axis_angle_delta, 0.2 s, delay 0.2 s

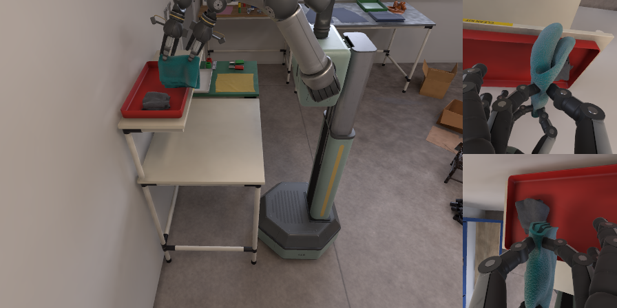R 692 64 516, 37 35 -86, 16 -94 -31, 5, tips 0 -15 144, 23 78 145, 0 8 144, -23 77 145. L 584 64 516, 50 8 -86, -5 100 7, 4, tips 0 17 143, 23 -78 145, 0 -5 146, -23 -78 145. Base. Camera 366 1243 1039, 4 -74 -67, -100 -3 -2

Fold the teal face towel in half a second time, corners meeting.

right position: 8.0 -1.3 -3.1; rotation: 0.49 -0.85 0.22 15.0; gripper: 0.0; thumb: 0.0 2.2 -1.1; index: 0.0 0.1 0.0; middle: 0.0 -3.0 -1.9; ring: 0.0 0.1 0.0
left position: 8.0 -1.5 -3.2; rotation: 0.45 -0.85 0.27 15.3; gripper: 0.0; thumb: 0.0 -2.0 -0.9; index: 0.0 0.0 0.0; middle: 0.0 3.4 -2.5; ring: 0.0 0.0 0.0
base: 0.0 0.0 0.0
